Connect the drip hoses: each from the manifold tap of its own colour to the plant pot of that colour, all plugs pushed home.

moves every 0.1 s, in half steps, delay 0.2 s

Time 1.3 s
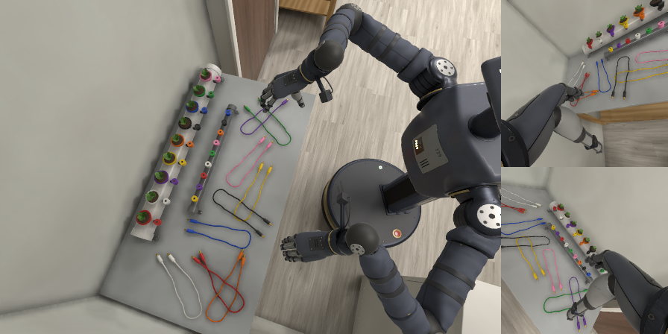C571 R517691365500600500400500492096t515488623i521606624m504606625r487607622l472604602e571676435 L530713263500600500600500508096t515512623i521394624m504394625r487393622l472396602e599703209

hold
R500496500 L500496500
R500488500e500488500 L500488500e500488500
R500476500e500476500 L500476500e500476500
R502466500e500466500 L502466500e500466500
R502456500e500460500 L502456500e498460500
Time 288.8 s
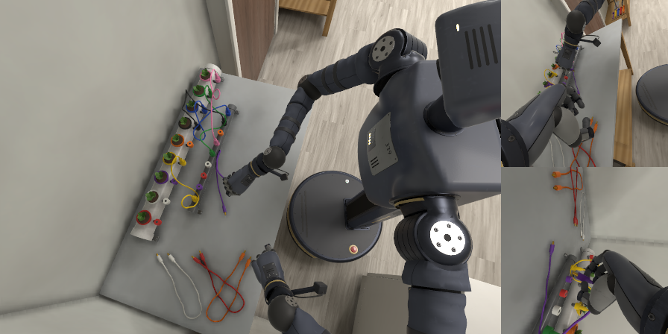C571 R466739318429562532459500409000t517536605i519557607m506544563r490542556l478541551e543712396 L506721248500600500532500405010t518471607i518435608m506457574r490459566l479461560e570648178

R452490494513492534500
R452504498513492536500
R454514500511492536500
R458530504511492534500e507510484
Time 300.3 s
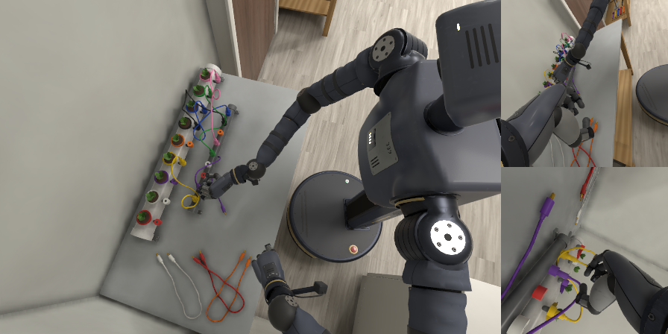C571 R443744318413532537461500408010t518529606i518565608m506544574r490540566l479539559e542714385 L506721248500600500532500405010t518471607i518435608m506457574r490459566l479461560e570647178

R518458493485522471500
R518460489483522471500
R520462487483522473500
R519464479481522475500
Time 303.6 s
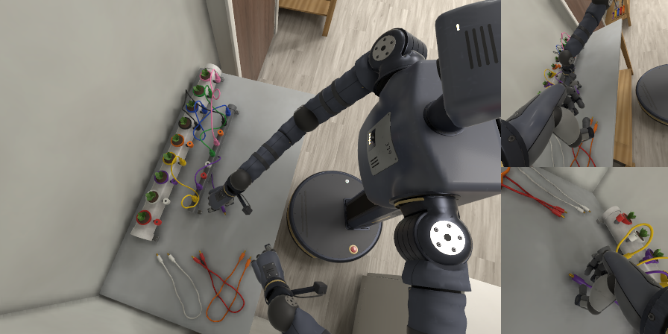C571 R459774302500600500407500462011t518529606i518565608m506544574r490540566l479539559e538713367 L506721248500600500532500405010t518471607i518435608m506457574r490459566l479461560e570648178

R500514502
hold
hold
Rt500504500i500496500
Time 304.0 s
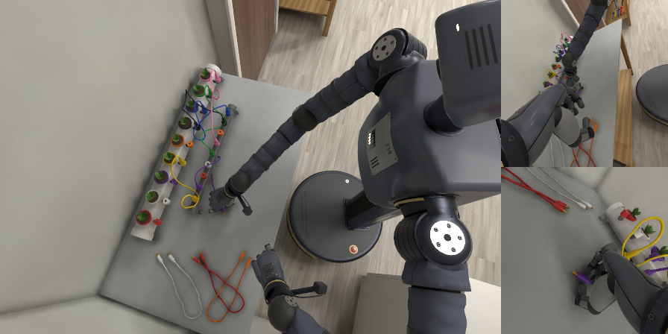C571 R458777302500600500407500462011t518529606i518565608m506544574r490540566l479539559e537713367 L506721248500600500532500405010t518471607i518435608m506457574r490459566l479461560e570648178

Rt500505500i500495500
hold
Ri501495500
Ri501495500
Ri500500501
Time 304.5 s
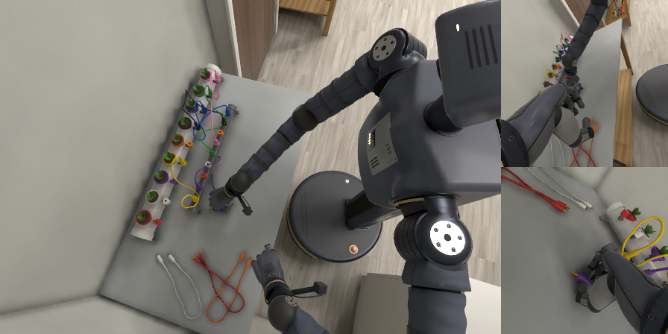C571 R458777302500600500407500462004t518533606i518560608m507544574r490540566l479539559e537713367 L506721248500600500532500405010t518471607i518435608m506457574r490459566l479461560e570648178

Rt501504497i501495497m500499499r500501498l500501499
Rt501512493i502489493m500500497r500500497l500501498
Rt502517490i503484489l501500497
Rt502515492i503485491m500500497r500500497l501501497
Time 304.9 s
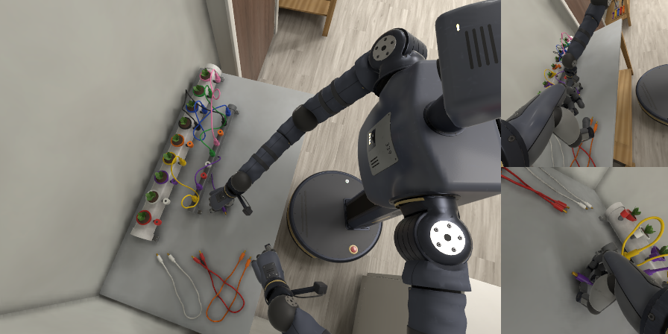C571 R458777302500600500407500462001t518534605i519558607m507544573r490540565l479539558e537713367 L506721248500600500532500405010t518471607i518435608m506457574r490459566l479461560e570648178

Rt502517492i503484491m500500497r500500497
Rm500500497r500500497l500500498
Rm500500497r500500497l500500498
R500498500t502517491i504483490m500500497l500500498
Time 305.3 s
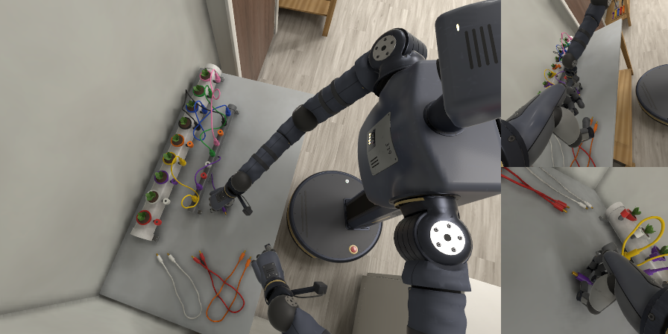C571 R459777302500600500407500462000t518536605i519557607m507544569r491540561l479540555e537713367 L506721248500600500532500405010t518471607i518435608m506457574r490459566l479461560e570648178

R500490500i504483489m500500497r500501497l500501498
R500478500502498502500
R500464500508496504500m500500497l500501498
R500452500512492506500r499501498
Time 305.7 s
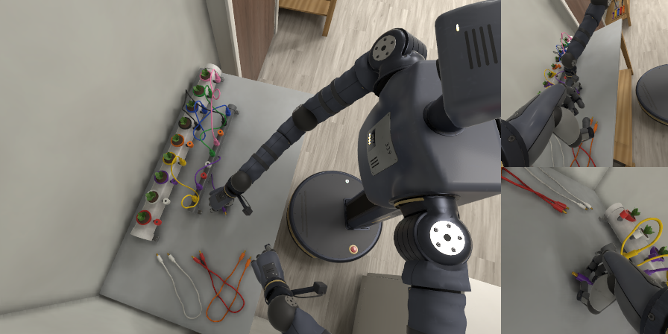C571 R458775302500600500408500462000t518536605i518557608m507544565r491541558l479541553e537713367 L506721248500600500532500405010t518471607i518435608m506457574r490459566l479461560e570648178

R500444500520486509500
R500442500526482511500
R500440498527480513500m500501499r500502499
R500440498527480515500
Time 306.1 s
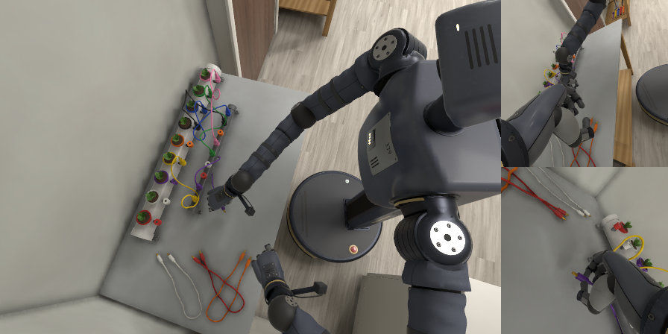C571 R458764302493599514411500454000t518536605i518557608m507544563r490541556l478541551e535711369 L506721248500600500532500405010t518471607i518435608m506457574r490459566l479461560e570648178

R500440498527480517500
R500440498527482517500e478480509
R500442500525482517500
R500442500525480519500
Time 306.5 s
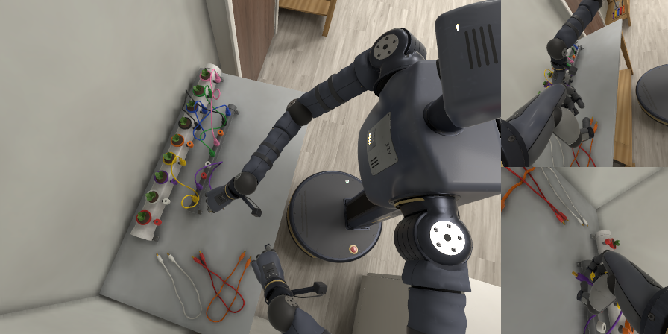C571 R458751302478593530419500441000t518536605i518557608m507545562r490543556l478541551e531708370 L506721248500600500532500405010t518471607i518435608m506457574r490459566l479461560e570648178

R500442502523480519500
R498442504523480519500
R492442508523482521500
R486446513521482523500
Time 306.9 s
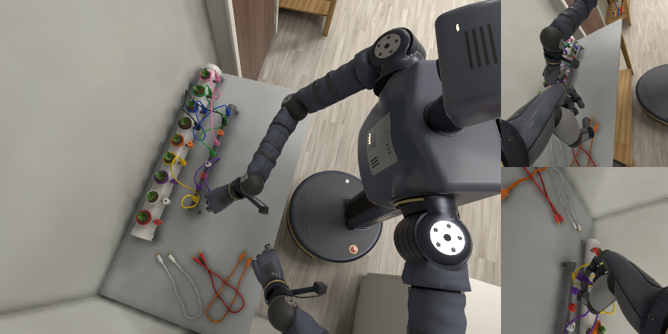C571 R457738303460582541429500430000t518536605i518557608m507545562r490543556l478541551e527704373 L506721248500600500532500405010t518471607i518435608m506457574r490459566l479461560e570648178

R479458521519480523500
R469472531519480523500
R459486534519482523500
R453492534519482525500e489480538
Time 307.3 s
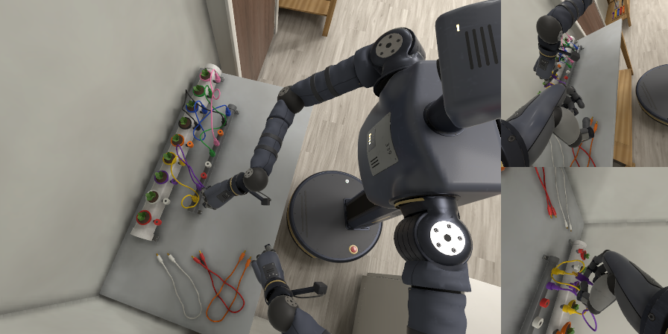C571 R452728308441567545439500421000t518536605i518557608m507545562r490543556l478541551e524700380 L506721248500600500532500405010t518471607i518435608m506457574r490459566l479461560e570648178

R451496530517480525500
R451498526515480525500
R449502526515480527500
R449504524513480528500
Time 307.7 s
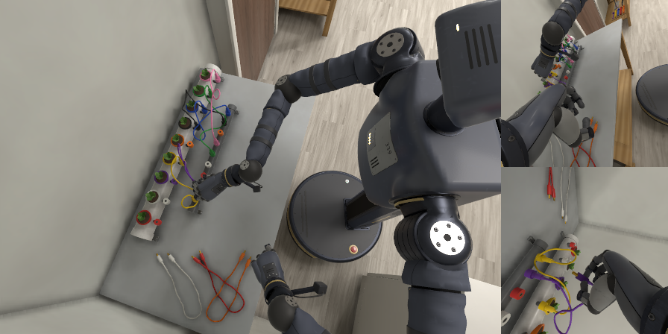C571 R440726314424548543451500413000t518536605i518557608m507545562r490543556l478541551e522697387 L506721248500600500532500405010t518471607i518435608m506457574r490459566l479461560e570648178

R449510524513480528500
R451522522511482528500
R455542520509484526500
R457556516507486520500e513522477
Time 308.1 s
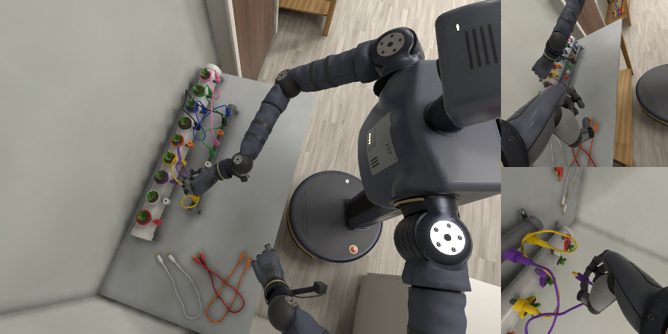C571 R429728319410527535464500407000t518536605i518557608m507545562r490543556l478541551e523697390 L506721248500600500532500405010t518471607i518435608m506457574r490459566l479461560e570648178

R451552516504490512500e501512466
R443538518e490500458
R447520518
R454508514
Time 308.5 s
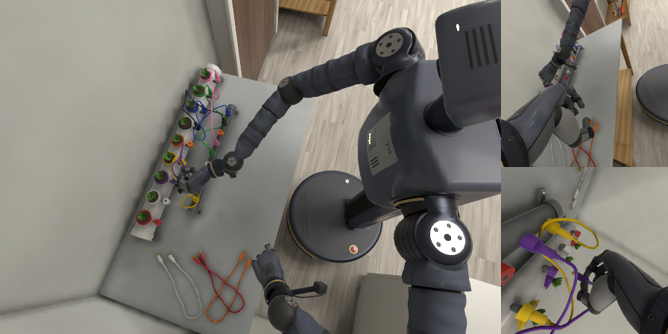C571 R418738322406517529470500405000t518536605i518557608m507545562r490543556l478541551e524700383 L506721248500600500532500405010t518471607i518435608m506457574r490459566l479461560e570648178

R466502511
R476500509
R488502504
R496506502t502518490i504482489
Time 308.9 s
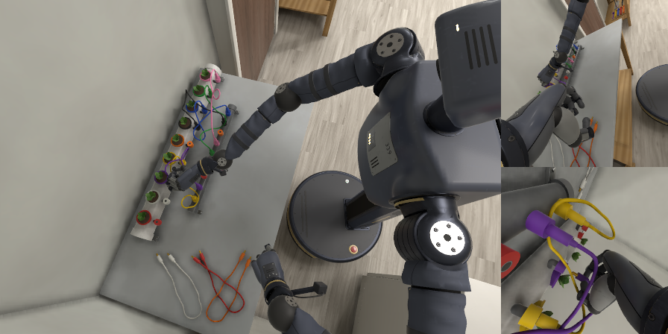C571 R410739325406517529470500405000t518536605i518557608m507545562r490543556l478541551e521697377 L506721248500600500532500405010t518471607i518435608m506457574r490459566l479461560e570648178

hold
R500502500
hold
hold
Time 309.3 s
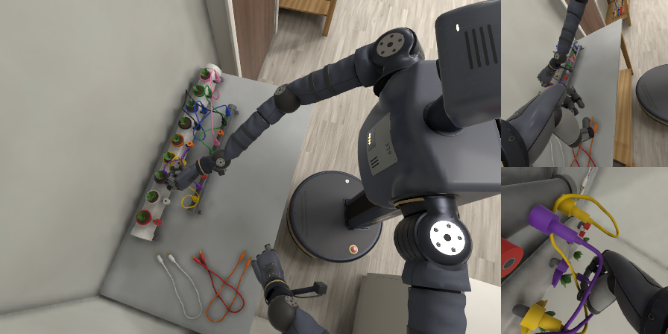C571 R410740325406517529470500405000t517536605i518557608m507545562r490543556l478541551e521697376 L506721248500600500532500405010t518471607i518435608m506457574r490459566l479461560e570648178

hold
R500508494
R500516492
R500516494
R500512498
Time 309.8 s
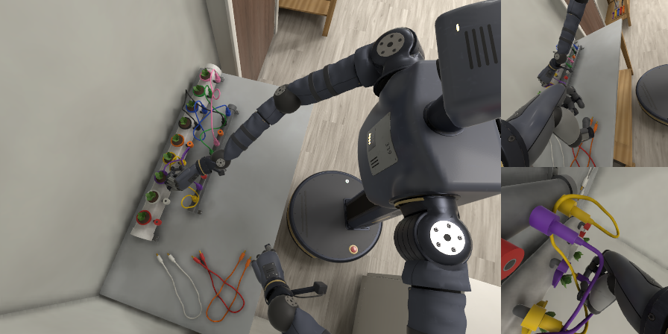C571 R410741324406517529470500405000t517536605i518557608m507545562r490543556l478541551e521697374 L506721248500600500532500405010t518471607i518435608m506457574r490459566l479461560e570648178

R502506498
R504504498
R504504502
R504504504
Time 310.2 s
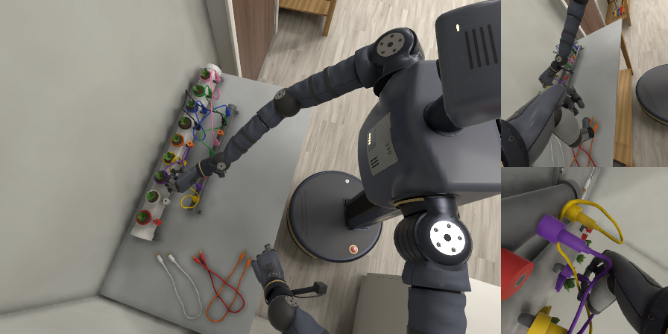C571 R410743323406517529470500405000t517536605i518557608m507545562r490543556l478541551e521697372 L506721248500600500532500405010t518471607i518435608m506457574r490459566l479461560e570648178

R504506502
R506504498
R506504502
R504506506
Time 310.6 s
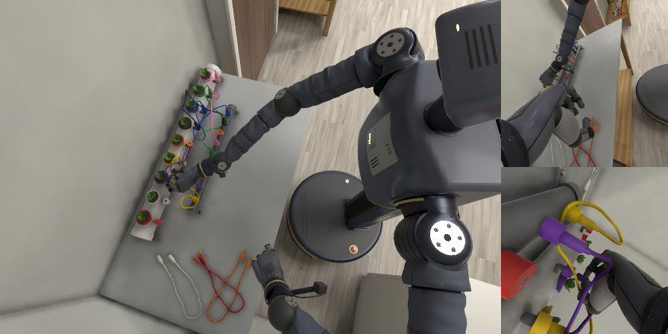C571 R410744323406517529470500405000t517536605i518557608m507545562r490543556l478541551e521698373 L506721248500600500532500405010t518471607i518435608m506457574r490459566l479461560e570648178

hold
R502508502
Ri504481487
R502508502
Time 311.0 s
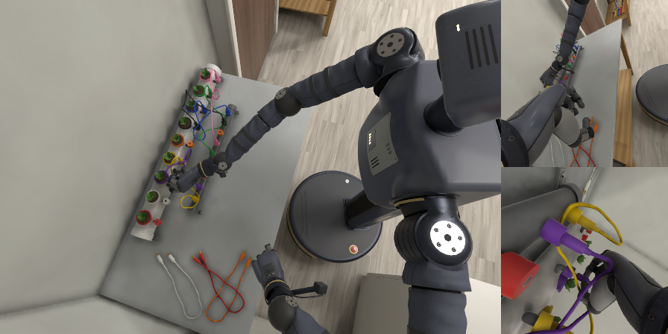C571 R410744324406517529470500404000t517536605i518557608m507545562r490543556l478541551e522698373 L506721248500600500532500405010t518471607i518435608m506457574r490459566l479461560e570648178

hold
hold
R508510504
R510512504
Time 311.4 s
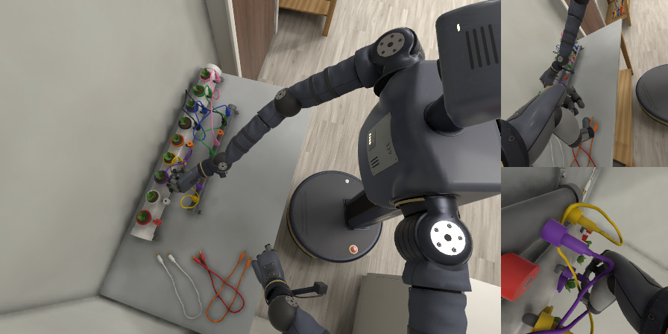C571 R410744324406517529470500405000t517536605i519557608m507545562r490543556l478541551e521698373 L506721248500600500532500405010t518471607i518435608m506457574r490459566l479461560e570648178

R506512504
R500514504
hold
R504512504
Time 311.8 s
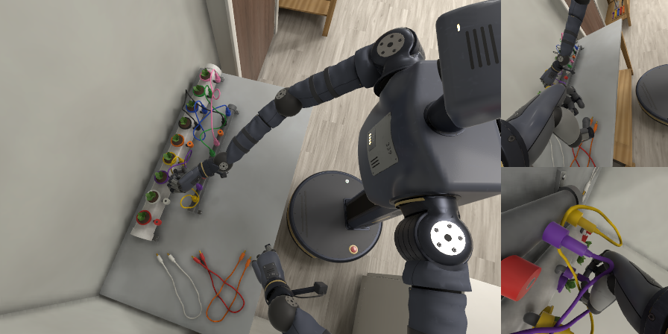C571 R411744324406517529470499405000t517536605i519558608m507545562r490543556l478541551e522698373 L506721248500600500532500405010t518471607i518435608m506457574r490459566l479461560e570648178

R506512504
hold
hold
R508512504500508500500
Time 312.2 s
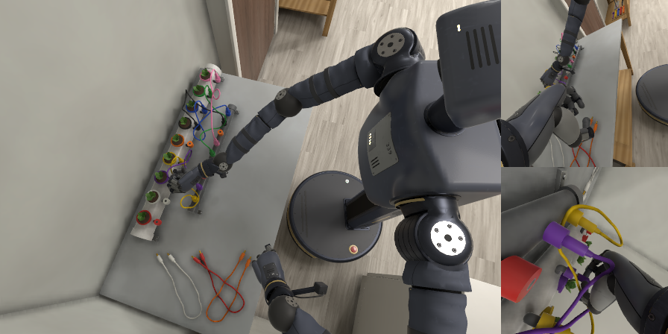C571 R411744324406517529470499405000t516536605i519558608m507545562r490543556l478541551e522698373 L506721248500600500532500405010t518471607i518435608m506457574r490459566l479461560e570648178

R510512504500512500500
R502512504502496500500
R494510504502480500500
R498510504502488498500
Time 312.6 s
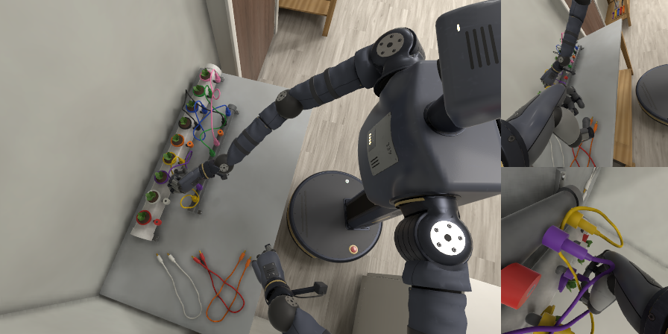C571 R412745324407517533466499406000t517536605i519557608m507545562r490543556l478541551e522699372 L506721248500600500532500405010t518471607i518435608m506457574r490459566l479461560e570648178

R506510504502506498500
hold
hold
hold
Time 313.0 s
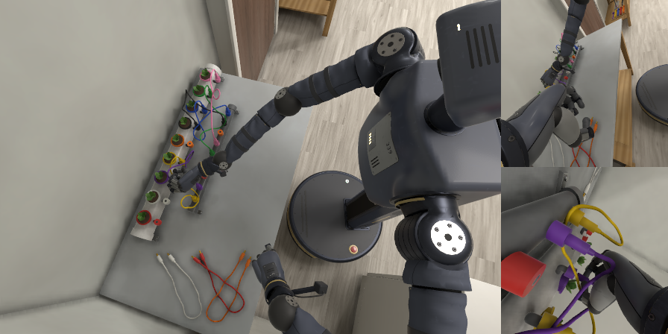C571 R411745324406517529471500404000t517536605i519557608m507545562r490543556l478541551e522698373 L506721248500600500532500405010t518471607i518435608m506457574r490459566l479461560e570648178

hold
R504506504t503516491i504483489m500500501r500500501
R504502504t502508496i502491494m500499505r500500503l500499501
R502500504t501499500i500501498m500499506r500498507l501498505
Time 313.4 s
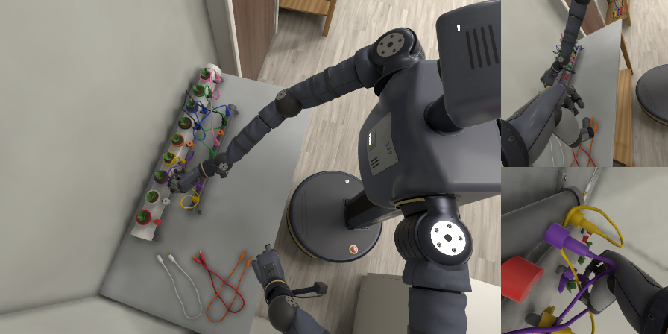C571 R411745324406517529470500404000t517536605i519557608m507545562r490543556l478541551e522699373 L506721248500600500532500405010t518471607i518435608m506457574r490459566l479461560e570648178

R502496504t500495501i499505499m500498508r500497508l501498508
R502486502t500495501i499505499m500499507r500498506
R500476498t499495501m500500502r500499503
R500480498i500501500m500500502r500500502
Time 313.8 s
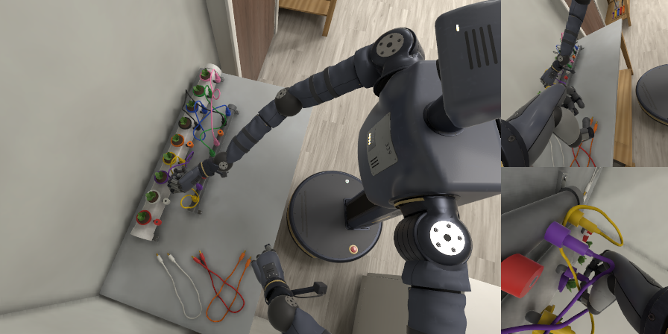C571 R411744324406518529470500405004t518533606i518561608m507543570r490540563l479539557e523699375 L506721248500600500532500405010t518471607i518435608m506457574r490459566l479461560e570648178

Rt500499500m499501502
Rt500501500
Rt500504500i500496500
Rt500505500i500495500
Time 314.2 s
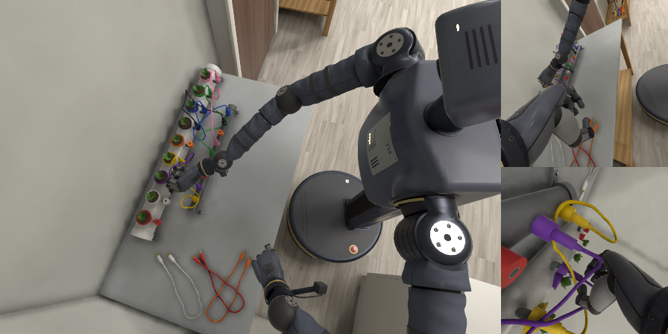C571 R411741324406517529470500405009t517530607i518563607m506543574r490540566l479539559e523699376 L506721248500600500532500405010t518471607i518435608m506457574r490459566l479461560e570648178

hold
Ri500495500
Rt500502500i500495500
Rt500497500i500495500
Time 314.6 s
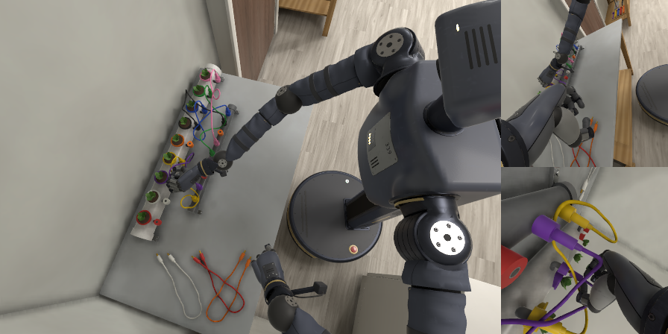C571 R411741324406517529470500405002t517534607i518559608m506544574r490540566l479539559e523699376 L506721248500600500532500405010t518471607i518435608m506457574r490459566l479461560e570648178

Ri500495500
Ri501495500
Ri501495499
Ri500497499
